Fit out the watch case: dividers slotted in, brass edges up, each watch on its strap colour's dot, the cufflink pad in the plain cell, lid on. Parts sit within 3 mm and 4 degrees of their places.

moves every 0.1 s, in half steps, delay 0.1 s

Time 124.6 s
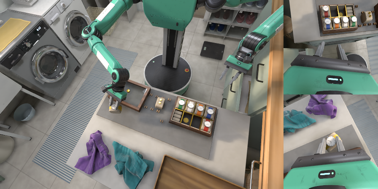C563 R436687321465579449417499556034e402642426 L592673350464582455422500563043e679598432

R615498483498462501500
R615498485499462498500
R613498486499462498500
R613496486500460500500
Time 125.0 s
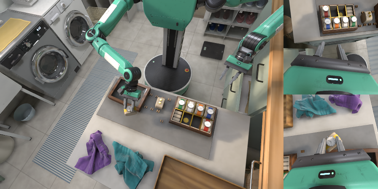C563 R460687317480579442405499531034e409643420 L592673350464582455422500563043e679598431

R613498486500462500500
R613496486500462500500
R616498487499462498500e551496470
R614496488497462499500
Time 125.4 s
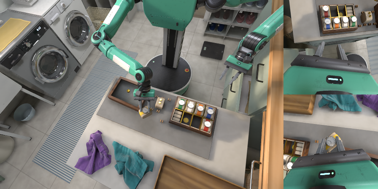C563 R484687314497579439400499503034e419643413 L592673350464582455422500563043e679598431

R613496490498462501500
R613496490500462500500
R613498490500462500500
R615498490499462498500
